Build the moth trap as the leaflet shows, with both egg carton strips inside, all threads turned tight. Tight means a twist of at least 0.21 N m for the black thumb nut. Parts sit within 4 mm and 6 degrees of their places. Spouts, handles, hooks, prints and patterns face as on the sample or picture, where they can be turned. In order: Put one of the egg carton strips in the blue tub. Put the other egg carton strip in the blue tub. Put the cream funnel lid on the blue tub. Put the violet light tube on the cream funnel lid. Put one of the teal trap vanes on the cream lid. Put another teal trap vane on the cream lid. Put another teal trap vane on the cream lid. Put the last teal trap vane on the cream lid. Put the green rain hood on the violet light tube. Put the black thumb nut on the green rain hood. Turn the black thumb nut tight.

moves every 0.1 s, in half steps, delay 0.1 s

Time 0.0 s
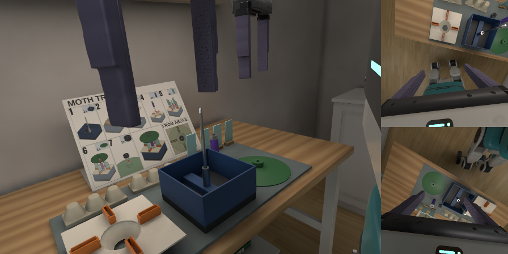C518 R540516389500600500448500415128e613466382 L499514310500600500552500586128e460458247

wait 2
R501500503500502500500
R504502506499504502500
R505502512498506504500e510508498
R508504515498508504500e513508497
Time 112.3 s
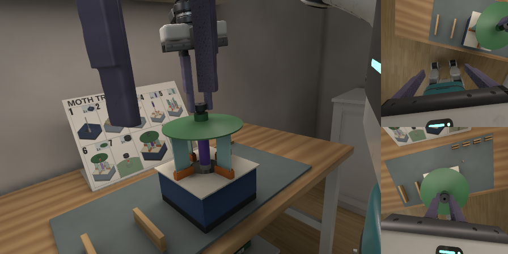C518 R506532377500600500598500520029e579473393 L499514310500600500552500586128e460458247

R500504500500610500500
R500504500500610500500
R500504500500610500500e502484492
R500504500500602500500
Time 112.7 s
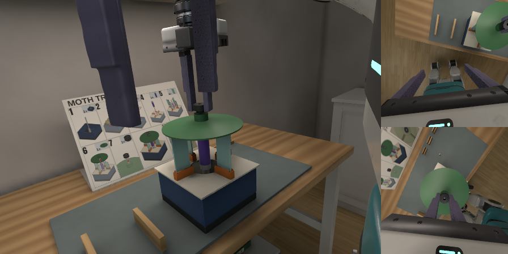C518 R506532377500600500587500451029e580470392 L499513310500600500552500586128e460458247

R500504500501564498500
hold
R500504500500504500500
hold
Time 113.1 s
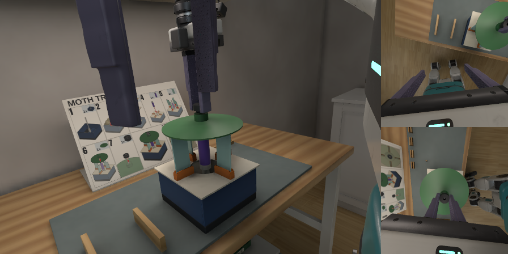C518 R506532377500600500555500416029e580468391 L499513310500600500552500586128e460458247

R500500500
hold
hold
hold
R500500500500500500510
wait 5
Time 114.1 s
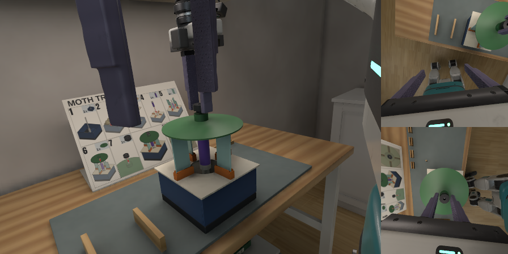C518 R506532377500600500555500416039e580468391 L499513310500600500552500586128e460458247

R500500500500496500500
R500502500500464500500
R500504500500422500500
R500502500500398500500
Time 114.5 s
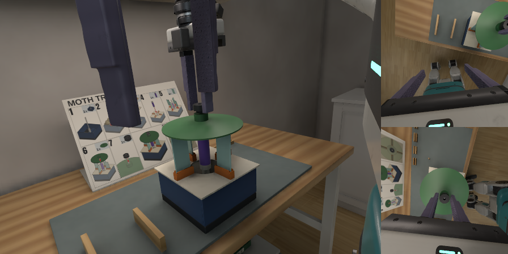C518 R506532377500600500570500428039e580468391 L499513310500600500552500586128e460458247

R500500500500392500500e497510505
R500500500500392500500
R500500500500392500500
R500502500500392500500
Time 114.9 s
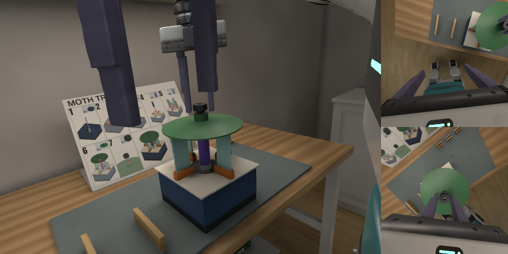C518 R506532377500600500600500500039e579471392 L499513310500600500552500586128e460458247

R499500502500392500500e499508502
R500500500500392500500
R500500500500392500500
R500500500500394500500
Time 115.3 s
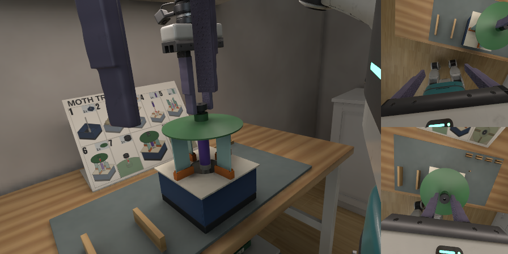C518 R506532377500600500568500573039e579474393 L499513310500600500552500586128e460459247

R500500500500394500500e500508504
R500500500500392500500
R500500500500392500500
R500502500500392500500e499508502
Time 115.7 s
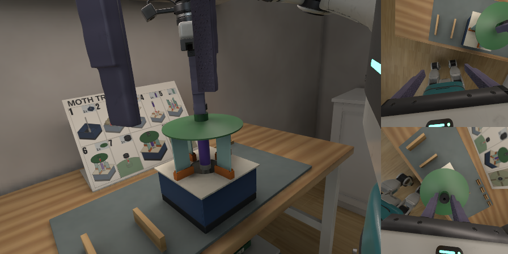C518 R506532377500600501495499600039e578476394 L499513310500600500552500586128e460458247

R500500500500392500500
R500500500500392500500
R500500500498392499500
R500500500498392499500e497504501
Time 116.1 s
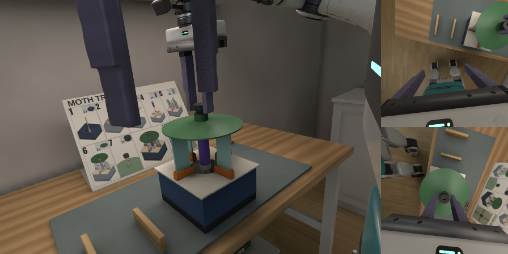C518 R506533377499600500424499565039e578479395 L499513310500600500552500586128e460458247

R500500500500392500500
R500500500500392500500
R500502500500392500500
R500500500500392500500
